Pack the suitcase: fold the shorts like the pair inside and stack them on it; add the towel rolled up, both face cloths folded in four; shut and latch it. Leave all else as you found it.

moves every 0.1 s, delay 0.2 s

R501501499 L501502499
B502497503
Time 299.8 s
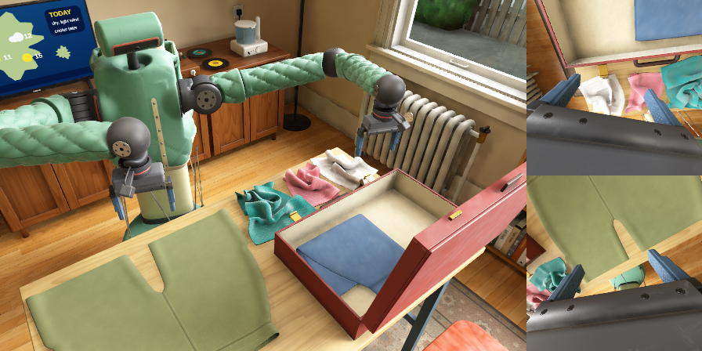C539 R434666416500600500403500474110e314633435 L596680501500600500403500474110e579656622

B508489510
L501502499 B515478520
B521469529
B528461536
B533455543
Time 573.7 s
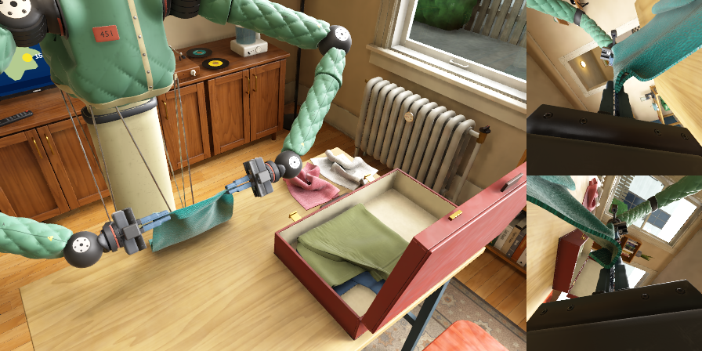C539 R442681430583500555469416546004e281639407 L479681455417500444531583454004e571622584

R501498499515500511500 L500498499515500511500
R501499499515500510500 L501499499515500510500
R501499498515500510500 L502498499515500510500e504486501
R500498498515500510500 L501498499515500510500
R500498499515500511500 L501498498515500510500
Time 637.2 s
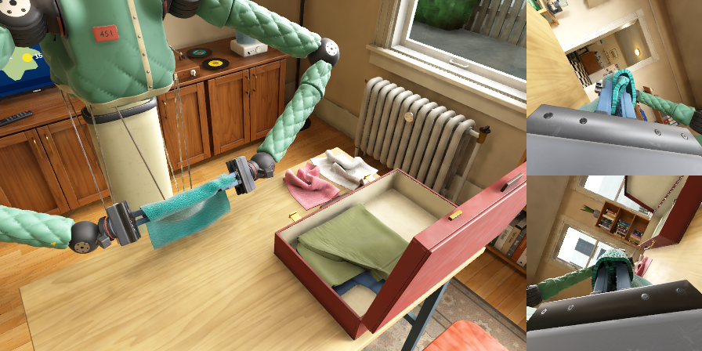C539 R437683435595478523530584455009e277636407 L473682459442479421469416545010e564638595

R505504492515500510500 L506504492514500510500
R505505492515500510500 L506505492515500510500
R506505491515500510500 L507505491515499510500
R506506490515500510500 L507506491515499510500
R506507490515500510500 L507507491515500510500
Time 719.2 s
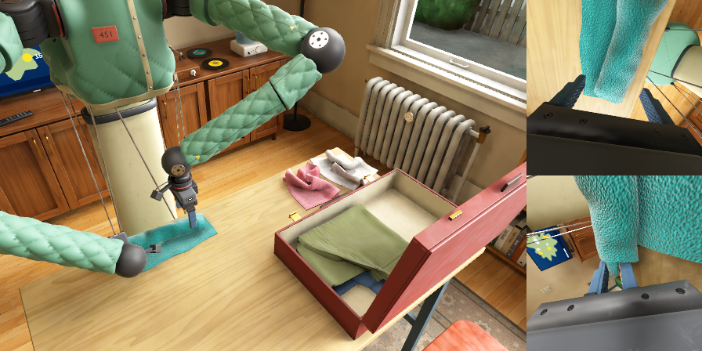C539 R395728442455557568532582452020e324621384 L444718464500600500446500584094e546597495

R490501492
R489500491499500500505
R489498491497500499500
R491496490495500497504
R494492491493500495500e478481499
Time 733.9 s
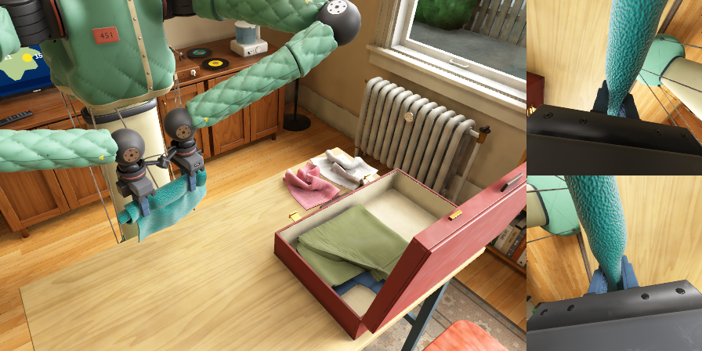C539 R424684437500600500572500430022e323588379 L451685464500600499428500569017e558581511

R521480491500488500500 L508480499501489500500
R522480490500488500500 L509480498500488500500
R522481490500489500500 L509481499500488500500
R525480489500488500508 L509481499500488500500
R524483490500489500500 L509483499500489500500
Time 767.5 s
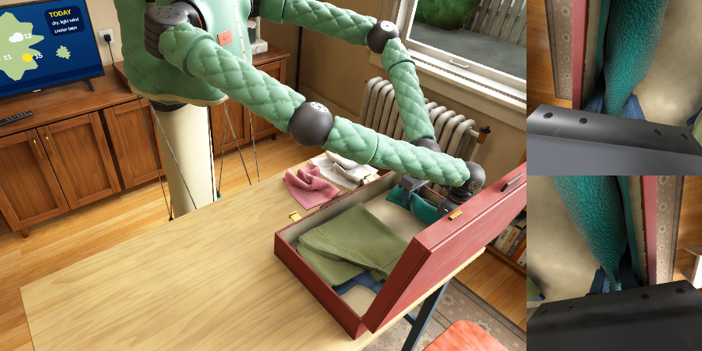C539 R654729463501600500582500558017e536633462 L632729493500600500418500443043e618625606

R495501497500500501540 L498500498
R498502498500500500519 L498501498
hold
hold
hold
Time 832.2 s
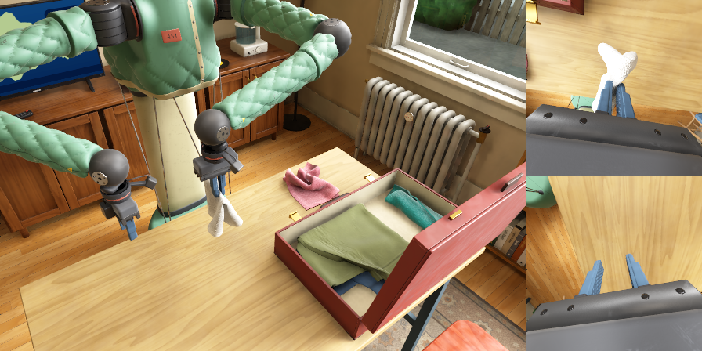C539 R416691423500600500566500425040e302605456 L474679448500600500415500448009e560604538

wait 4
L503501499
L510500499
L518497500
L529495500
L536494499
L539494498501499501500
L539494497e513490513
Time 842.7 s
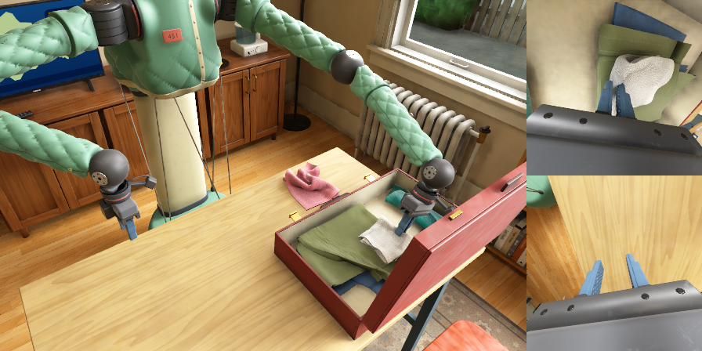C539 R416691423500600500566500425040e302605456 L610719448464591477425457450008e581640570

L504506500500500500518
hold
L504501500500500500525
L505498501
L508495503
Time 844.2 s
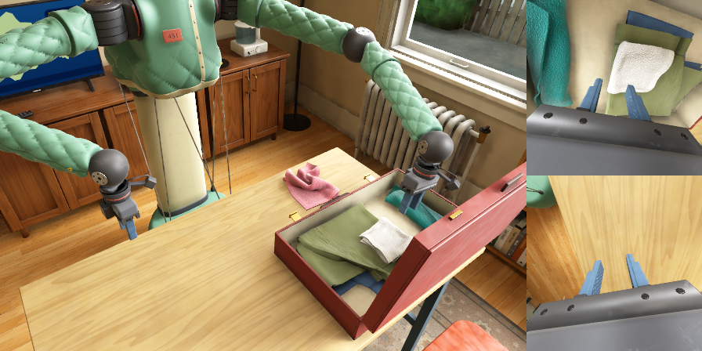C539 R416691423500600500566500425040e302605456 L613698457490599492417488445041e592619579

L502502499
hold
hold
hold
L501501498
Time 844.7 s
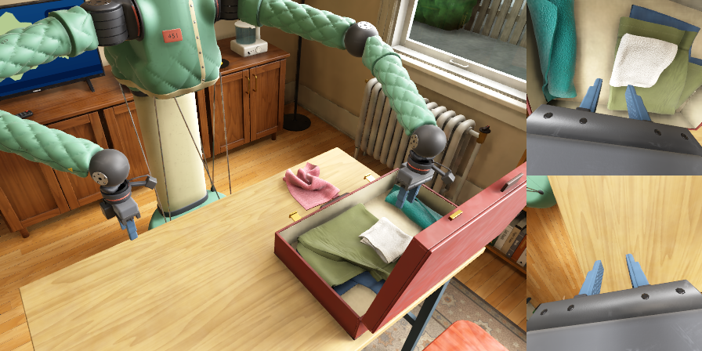C539 R416691423500600500566500425040e302605456 L612697458493600495417491445041e592619579

hold
hold
hold
R510502504500497500500 L494503507501501500500
R519502509500494500500 L486502517501501499497
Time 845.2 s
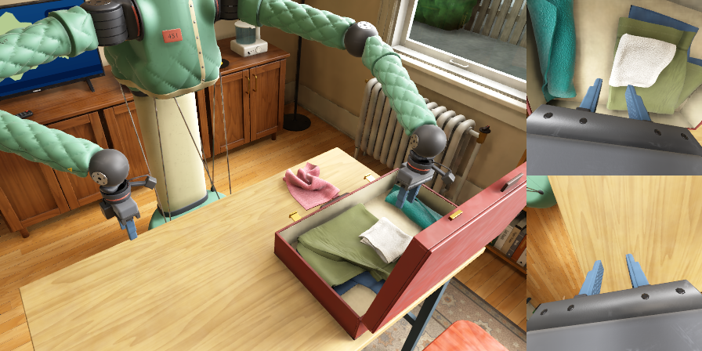C539 R416691423500600500566500425040e302605456 L611696458493600495417491445041e592619579

R529502514500492500500 L479502528501501498500e519487537
R536502518500490500500e520498487 L472502535501502499500e519487540
R539503520500488500500 L469503537502502499500e517488541
R540503520500488500500 L468502536502502499500e514490537
R540505519501488500500 L468503535502502499500e512491535
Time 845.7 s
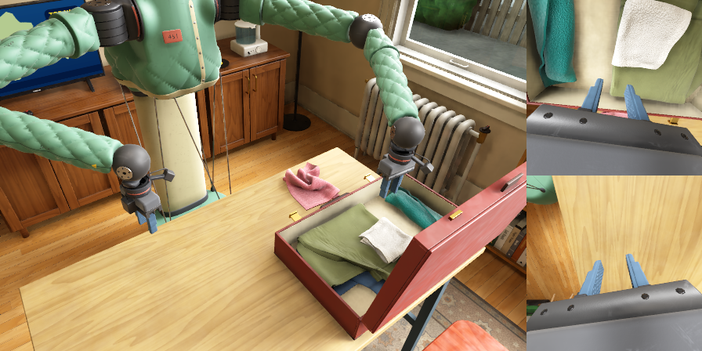C539 R431692431500600500578499437040e314605449 L598696473497600496415495447038e600615595

R540504519501488500500 L469502533502502499500e510490531
R541506520500488500500 L468503534502502499500e509493530
R542504521500488500497 L468502533502502499497e508494530
R541504521500488500500 L470503532502502500500e506495525
R542505520500488500500 L470504530501502500496e506494526
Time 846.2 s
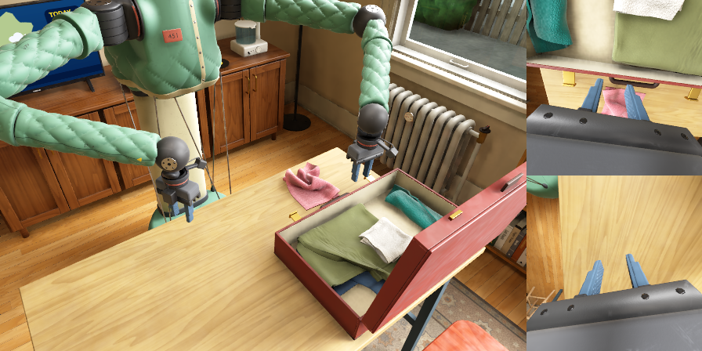C539 R453694442500600500590500456039e334606441 L580696492500600499413500450038e604612610

R544506521500487500500 L467506530e505497524
R544506521500487500500 L466507530501502501500e504500522
R544505520500487500500 L467507529501502501500e503499519
R544507521500487500500 L467509528
R544507521500487499500 L468510526500502501497
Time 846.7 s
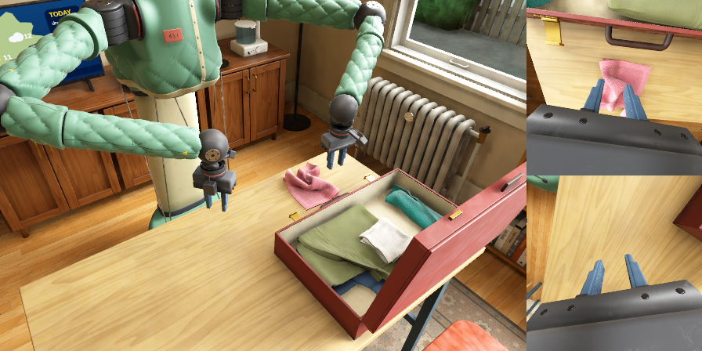C539 R477696453500600500598500479037e359608435 L563698509500600500412500453034e606612620

R543507521500487499500 L469510525
R543508523500487500500 L470510523501502500500e502501512
R541509522500487500497 L474509520501502500500e501500508
R542509523500487499500 L477509518e501500508
R541508523500487499500 L479509516500501500500
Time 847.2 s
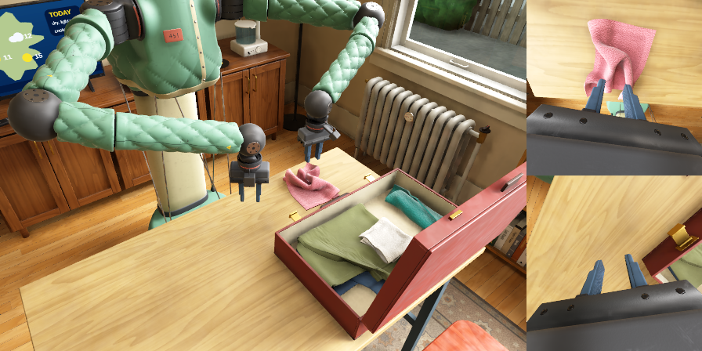C539 R500699466500600500600500504037e385612435 L546703523500600500410500456031e607614625

R541508524500487500500e545500507 L480508515500502500497
R541508525500487500500 L482508514
R542509526500487500500 L483508513
R539511525500487499500 L485509511500502501500
R537513524500487499500e539505513 L487510509
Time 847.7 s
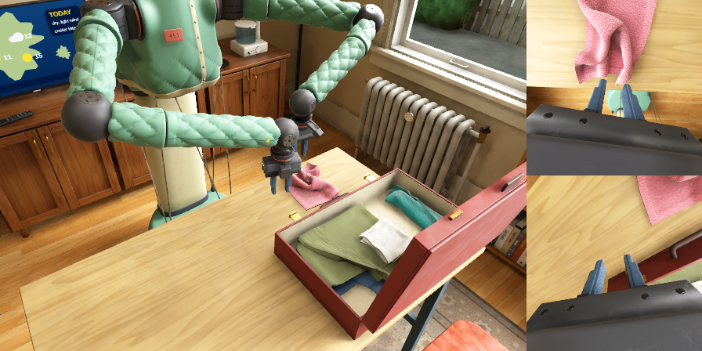C539 R524703480499600500596501529034e411616439 L536707532500600500409500458028e607617627

R535515522500488500500e538503514 L489511507501501500500
R531521521500489500500e535509515 L492515504
R528529520500491499500e530514515 L495518502
R520528515500494499500e521513512 L497517501500500500500
R513523511500496500500e514510509 L498514500
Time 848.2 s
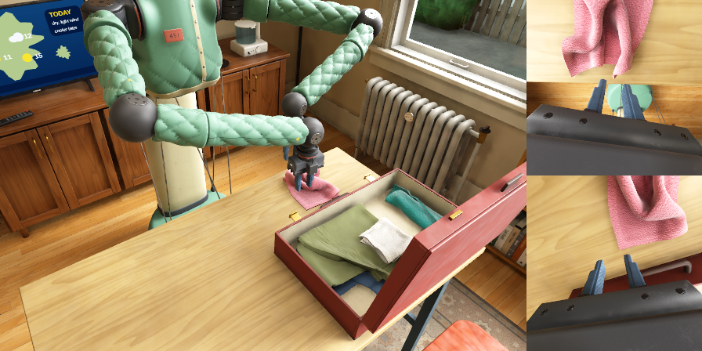C539 R542713493500600500587500549034e431622448 L531713536500600501408500460028e606621626

R506514505e508504505 L499509500
hold
R500501499500500499500
hold
hold
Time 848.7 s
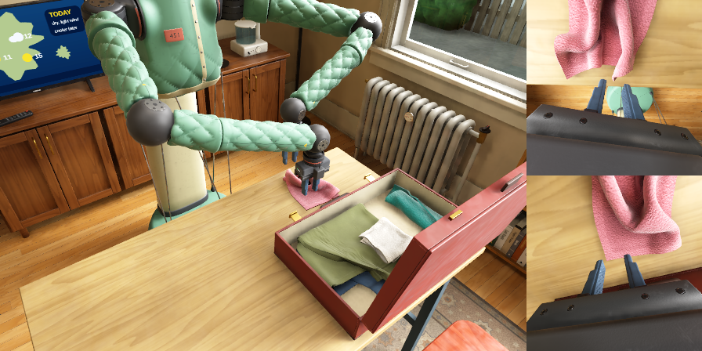C539 R546719496500600500585500552034e436626450 L530717536500600500408500460028e606623626

R500503498 L499504499
R500506498 L498507501
R500509497 L498509502
R500511497 L498511503
R500512498 L498513502
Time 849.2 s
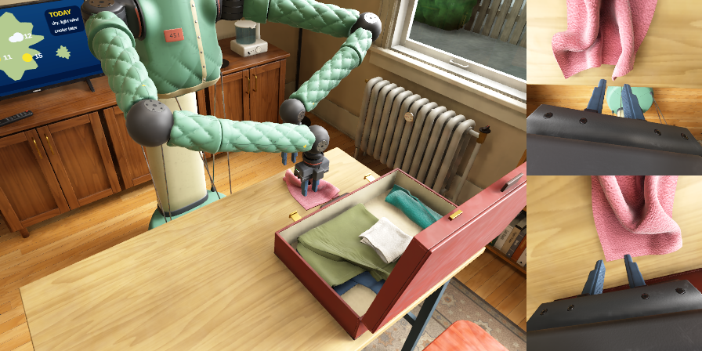C539 R546720496500600500585500552034e436627451 L530719537500600500408500460028e606624626

R500512498 L498513501
R500513498 L499513500
R500513499 L500514499
R500512499 L500514499e500502502
R500511499 L500514499e500502502
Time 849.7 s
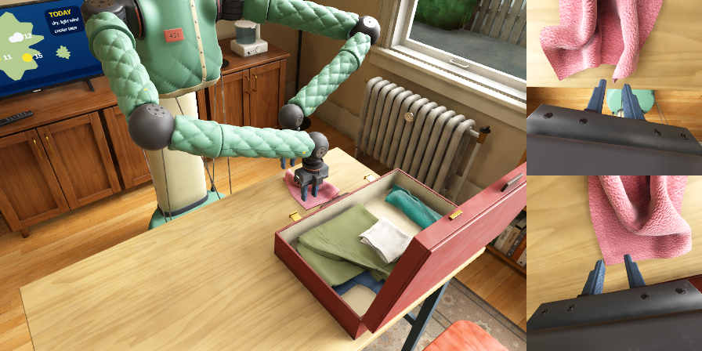C539 R546726495500600500585500552034e436631452 L529725538500600500408500460028e605628626

R500511499 L500513497e500503502
R500510499 L500511496e500503502
R500507499 L501508494e501500501
R500505499 L502506494
L502503495
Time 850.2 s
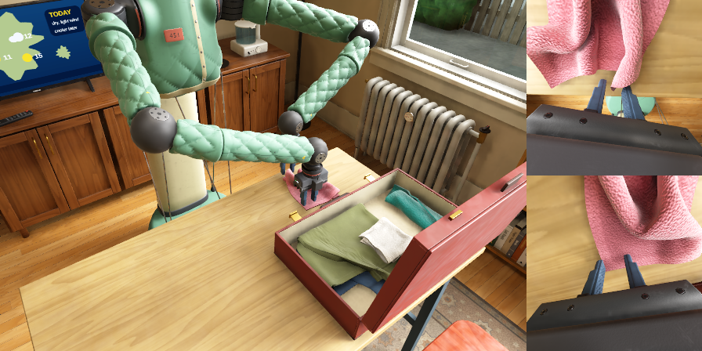C539 R546731495500600500585500552034e436633452 L529731537500600500408500460028e604630624

hold
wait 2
L500502499
hold
R500503497 L499502499
hold
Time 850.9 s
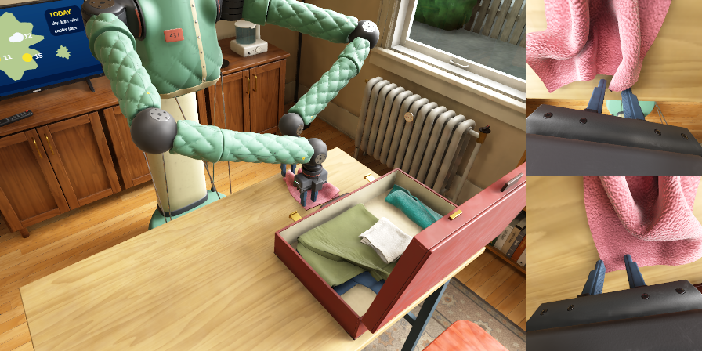C539 R546731496500600500585500552034e436633453 L530732536500600500408500460028e604630623

R499502498
hold
hold
R501502499 L500502499
R502504500 L501504499
R502506500 L502506499
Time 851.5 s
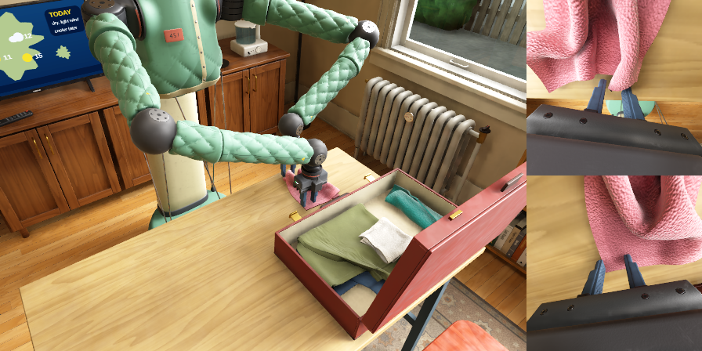C539 R545731495500600500585500552034e436634452 L530732536500600500408500460028e604630623

R502506500 L502505499
R501504499 L501504498
R500504499501499500497 L500504498
R500505499 L500505499
R500504499500500500500 L500505499500500500500
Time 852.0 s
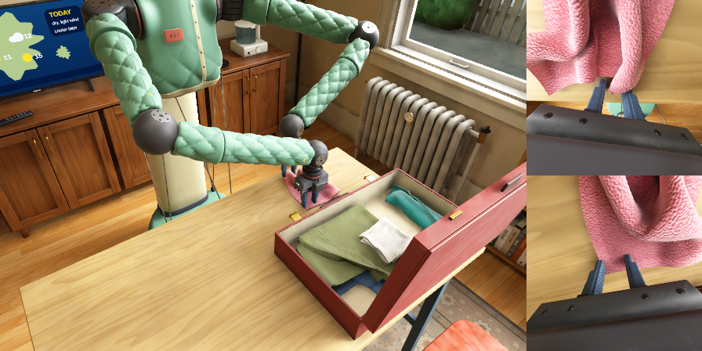C539 R546733495500600500585500552034e437635453 L530733536500600500408500460028e604631623

R500504499500501500495 L500504499500500500495
hold
R500504498500500500500
hold
R500505499500500500494 L500505499500500500494
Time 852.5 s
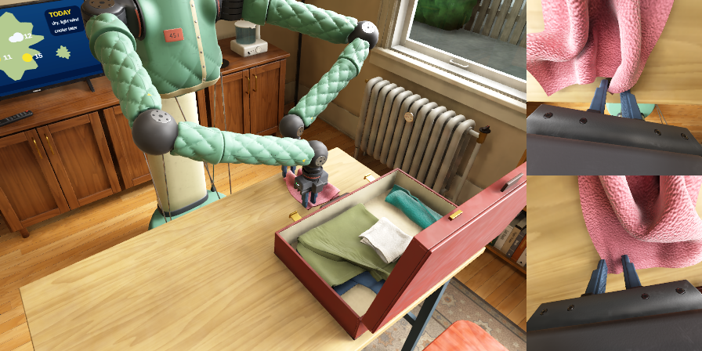C539 R546733496500600500585499552026e437635453 L530733536500600500408500460023e604631623

hold
R500504498500500500495 L501504500501500500496
hold
R499504498500500500494 L500504500501500500496
hold
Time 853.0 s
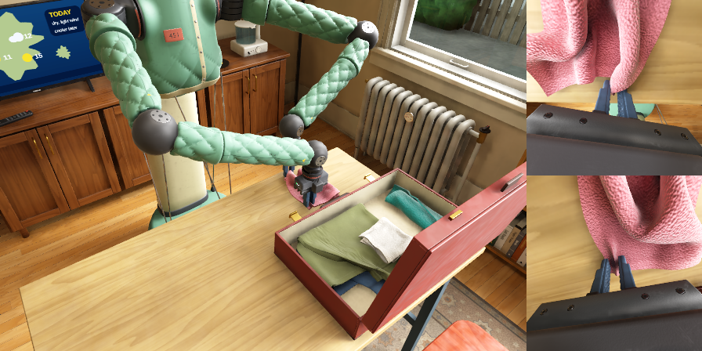C539 R546733496501600500585499553016e437635453 L530733536500600499408499460013e604631623

R500505499500500501497 L500505499501500500497
hold
R499504499 L500504500
L500504500500499500500
hold
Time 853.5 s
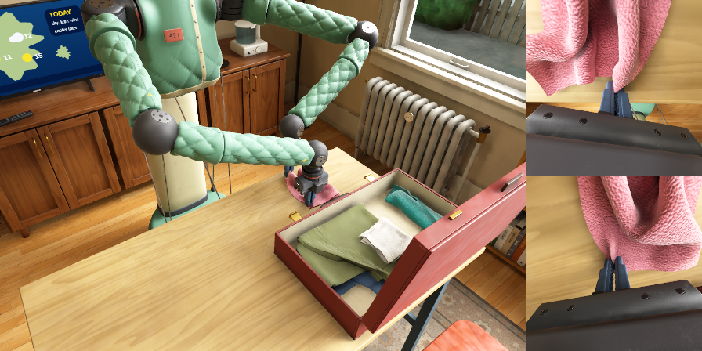C539 R546733496500600500585500553005e437635453 L530733536500600500408500461004e604631623

hold
hold
L500505499
R500505499
hold
L500504500
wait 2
L500505499
R499504499
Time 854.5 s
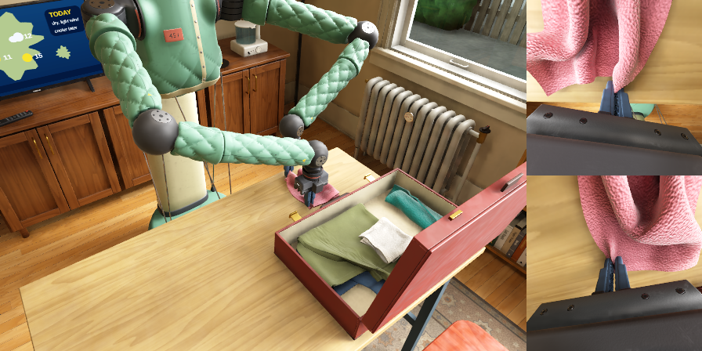C539 R546733496500600500585500553005e437635453 L530733536500600499408499460004e604631624

hold
L500504500
hold
R500505499
hold
L500505499
R500504499
hold
hold
R500505499 L500504499
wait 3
R500504499
hold
L500505500
hold
L500504499
hold
R500505498
hold
L500505499
R500504499
hold
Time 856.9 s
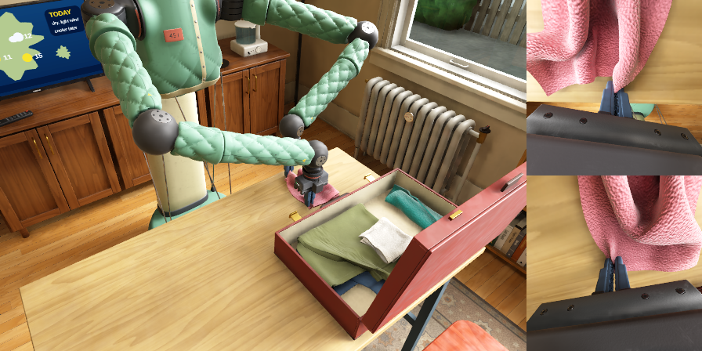C539 R546733496500600500585500553005e437635453 L530733536500600499408499460004e604631624

hold
R500505499
L500504500
hold
hold
hold
R500504498 L500505499
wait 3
R500505499
L500504500
hold
hold
L500505499
hold
R500504498
hold
hold
R500498498500501500500 L500497500
R500491498500502500500 L501489501501500500500
R502483498500502500500 L501479502
R503475498500503500500 L501471502501501499500
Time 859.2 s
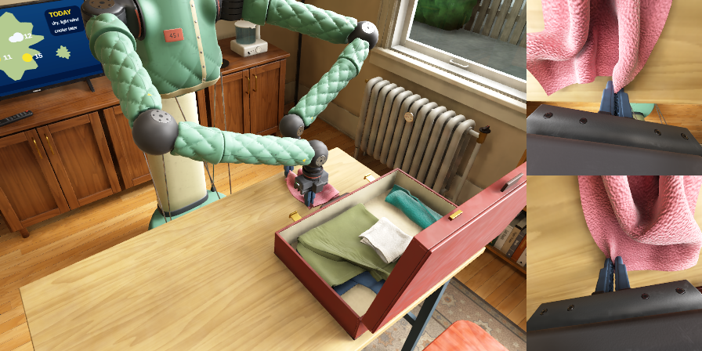C539 R546732495500600500585500552005e437634453 L530732536500600500408499460004e604630624

R504471499501504500500 L501467502e506479512
R504472498501504500500 L502469503e505478512
R505473497500504500500 L503469502500501500500
R504473497500505500500e501478496 L503469502
R503471497500505500500 L502468501501502501500
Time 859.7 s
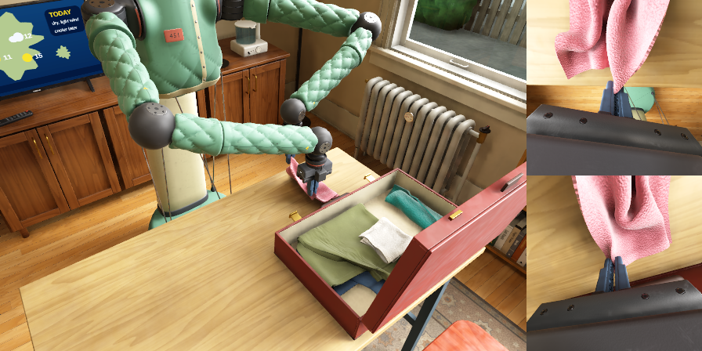C539 R548717495500600500589500546005e436627451 L531715538501600500408501461004e607621629

R501470496500505500500 L503468500501503500500
R499469496500506500500 L502467499500504500500
R498469495501507500500 L501466499500505500500e502478510
R497469495501507500500 L502466499501505500500
R495470494500506500500 L502468499501504500500
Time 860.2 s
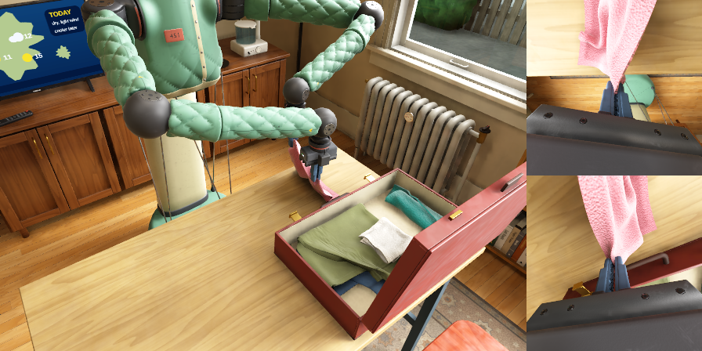C539 R549700494501600500593499537005e435617448 L533696539500600500406500466004e608611633

R494472494500506501500 L502471499501504500500
R494475493500507501500e493478495 L501474498500506500500
R491477492500508500500 L499475496500508500500
R487478492500509500500 L497477495501509500500
R483479489500510500500 L495478493501510500500e500482498
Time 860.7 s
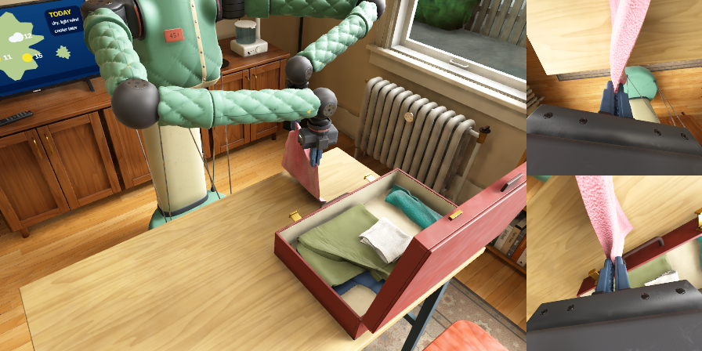C539 R546683491500600500597500525005e430608445 L533679539500600500403500476004e609604635

R479480488501510500500 L493479492500510500500
R475482487501510500500 L491480490500509500500
R473484487500510501500 L490483489500509500500
R470484485500510501500 L489484488500510500500
R469487485500509500500 L489486488500510500500
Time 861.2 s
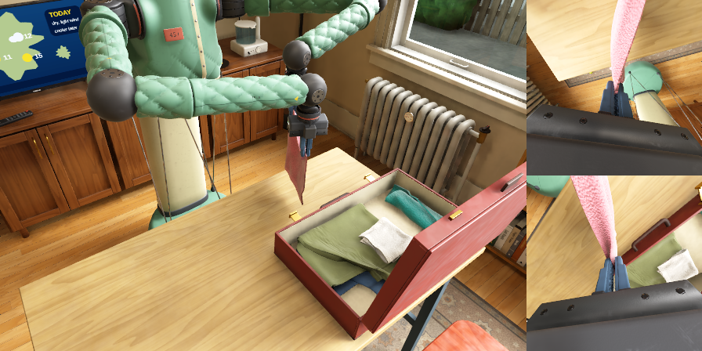C539 R534671486501600500600499506005e417602440 L530666535500600500400500494004e608597629

R473491486500507500500e469487492 L490490489501508500500
R479494489500506500500 L492493491501505500500e499491492
R490498494 L497497495500502500500
hold
R501502499500500501500
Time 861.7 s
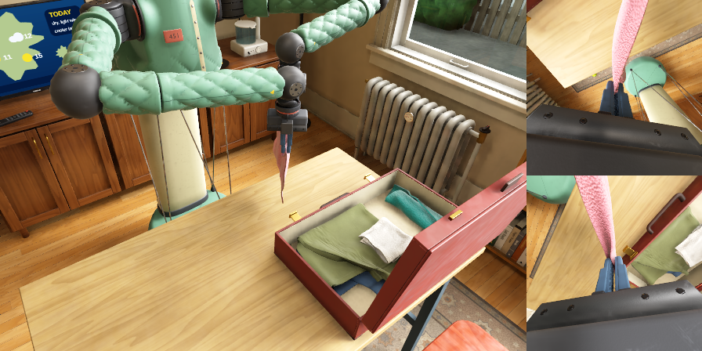C539 R520665480501600500600499492005e404598437 L525660531501600501400501507004e607594622

hold
hold
L499502498
hold
hold
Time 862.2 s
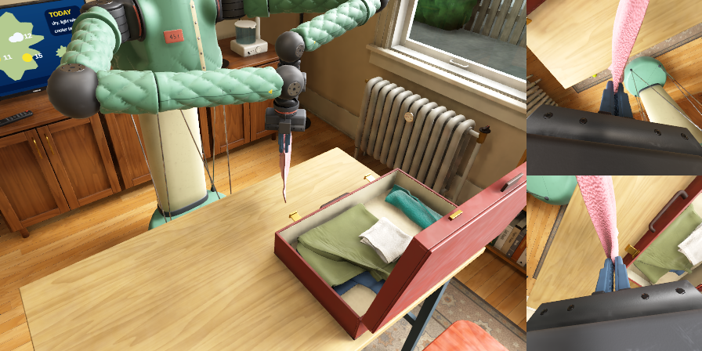C539 R520665480500600500600500492005e404598437 L525660531500600501400500508004e607594622

hold
hold
hold
hold
hold
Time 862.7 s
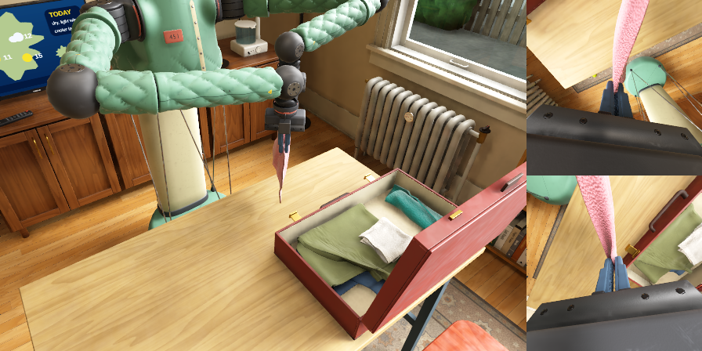C539 R520665480500600500600500492005e404598437 L525660531500600501400500508004e607594622

hold
hold
hold
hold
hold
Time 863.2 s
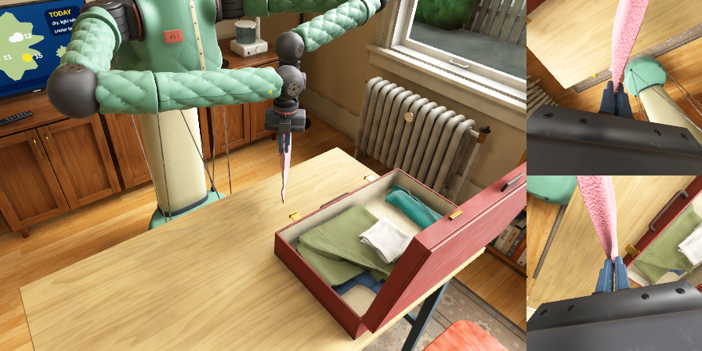C539 R520665480500600500600500492005e404598437 L525660531501600501400500508004e607594622

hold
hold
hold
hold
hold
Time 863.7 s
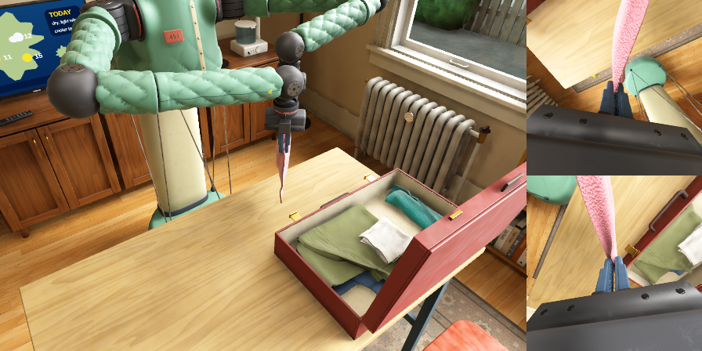C539 R520665480500600500600500492005e404598437 L525660531501600501400500508004e607594622

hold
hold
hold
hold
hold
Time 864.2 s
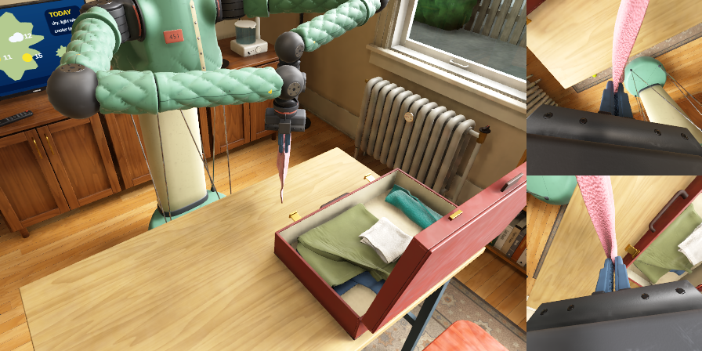C539 R520665480500600500600500492005e404598437 L525660531501600501400500508004e607594622

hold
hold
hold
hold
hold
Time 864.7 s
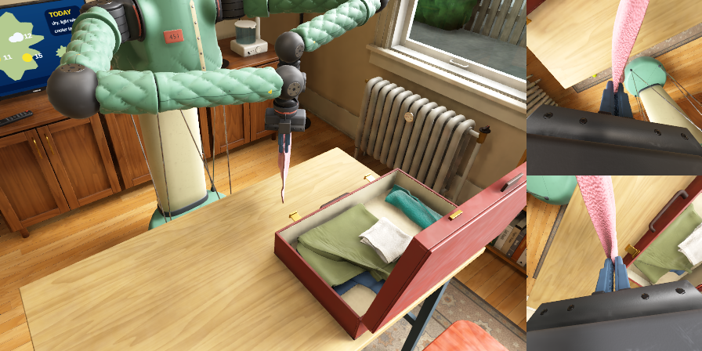C539 R520665480500600500600500492005e404598437 L525660531501600501400500508004e607594622

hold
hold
R492502495500502500500 L496501495500503500500
R484501492500505500500 L492501491500505501500
R473501488500508500500 L487501486500508500500
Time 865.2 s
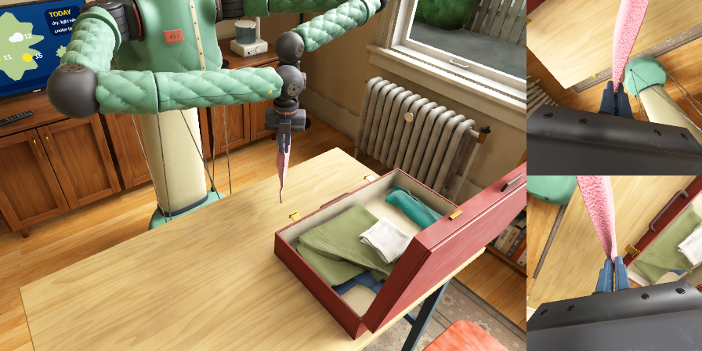C539 R520665480500600500600500492005e402598437 L525660530500600501400500508004e607594621

R467502486500510500500 L483501482500510500500
R463502485500511500500e460495495 L481501480500511500500
R464501487500510501500e460491496 L482501481500511500500
R465501488500510501500 L482501482500511500500
R464502488500511501500 L481502482500511501500
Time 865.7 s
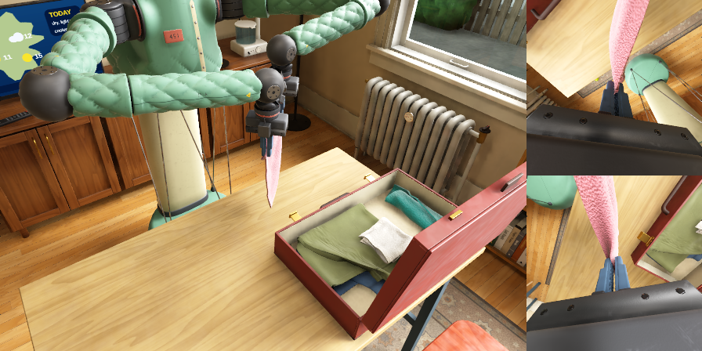C539 R504664474501600500597499475005e384597434 L516660522500600501403500525004e604593608

R465501488500511500500 L481500481499510501500
R464502488500511500500 L481501480499510500500e491496473
R464502488500511501500 L480502480500511500500e490494472
R464501488500511501500 L479502480500511500500e489496471
R465502490501510501500 L479502481500510500500e489496473
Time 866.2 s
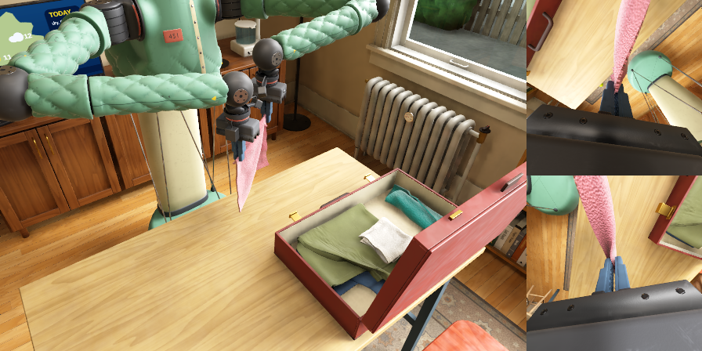C539 R484664468500600500590500456005e363598435 L505659513500600500410500544004e599593592

R464502490500510500500e456498508 L479502481500511500500
R463504491500510500500e454499509 L479504481500511500500
R465501491500510500500 L478501481499510501500
R465504492500510501500 L478503482499510501500
R465506492500511501500 L478507481500510500500
